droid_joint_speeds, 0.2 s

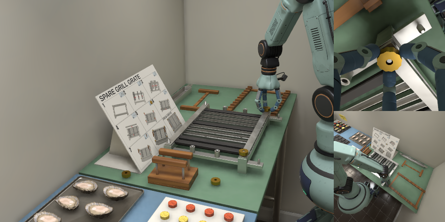R joints 60 6 132 13 38 -168, 155 -288 80, -1 1 -100, -14 99 1, 29, tips 0 -22 147, 20 11 147, -20 12 146. Torso joints 230. Base. Camera 328 1188 664, 16 -91 -38, -99 -15 -4

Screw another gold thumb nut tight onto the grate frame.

[0.00, 0.00, 0.00, 0.00, 0.00, 0.00, 0.92, 0.000, 0.007, 0.000, -0.010, -0.006, 0.001, 0.015, -0.008, 0.000, 0.000, 0.000, 0.000, 0.00]
